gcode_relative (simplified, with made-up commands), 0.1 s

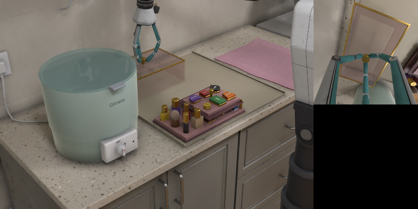R 732 -98 122, 7 6 -100, -94 34 -4, 22, tips 0 -17 199, 15 9 199, -15 8 199. Base. Camera -387 1062 879, 58 -63 -51, -75 -66 -4

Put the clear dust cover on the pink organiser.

G91 G1 X0.0 Y0.0 Z0.0 A0.0 B0.0 C0.0 S32.5
M100 (thumb) 0.0 6.6 -3.9
M100 (index) -7.7 -4.3 -6.4
M100 (middle) 7.8 -3.7 -5.7
